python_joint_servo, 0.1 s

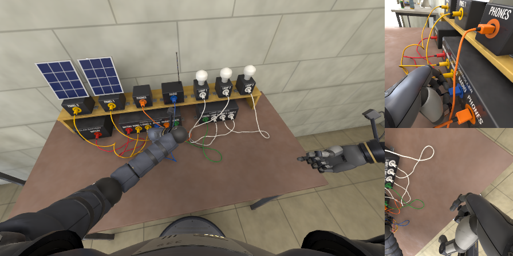R joints -28 57 35 108 102 -92 84, 346 -373 202, 0 97 -25, 24 -24 -94, 39, tips 15 10 116, 15 84 117, 6 44 74, -10 41 66, -21 39 59. L joints 29 10 -50 79 -25 -102 153, 586 183 30, 66 12 -74, 17 -98 0, 0, tips 13 -38 103, 18 -60 108, 6 -45 63, -10 -42 56, -22 -42 51. Torso joints 773. Base. Head 0 53. Camera 121 -1 656, 61 0 -79, 0 -100 0
right.servo_j([-0.487, 0.988, 0.618, 1.893, 1.780, -1.607, 1.473])
right.gripper.move(0.039)
right.move_thumb(0.015, 0.010, 0.116)
right.move_index(0.015, 0.084, 0.117)
right.move_middle(0.006, 0.044, 0.074)
right.move_ring(-0.010, 0.041, 0.066)
right.move_little(-0.021, 0.039, 0.059)
left.servo_j([0.504, 0.174, -0.867, 1.378, -0.443, -1.773, 2.666])
left.gripper.move(0.000)
left.move_thumb(0.013, -0.038, 0.103)
left.move_index(0.018, -0.060, 0.108)
left.move_middle(0.006, -0.045, 0.063)
left.move_ring(-0.010, -0.042, 0.056)
left.move_little(-0.022, -0.042, 0.051)
torso.move(0.773)
base.move(0.000, 0.000, 0.000)
head.move(0.000, 0.920)

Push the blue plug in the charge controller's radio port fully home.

right.servo_j([-0.484, 0.990, 0.614, 1.891, 1.781, -1.606, 1.474])
right.move_middle(0.006, 0.044, 0.075)
left.servo_j([0.500, 0.174, -0.864, 1.379, -0.444, -1.774, 2.666])
left.move_thumb(0.019, -0.046, 0.101)
left.move_index(0.020, -0.050, 0.102)
left.move_middle(0.006, -0.045, 0.065)
left.move_ring(-0.010, -0.042, 0.057)
left.move_little(-0.021, -0.041, 0.051)
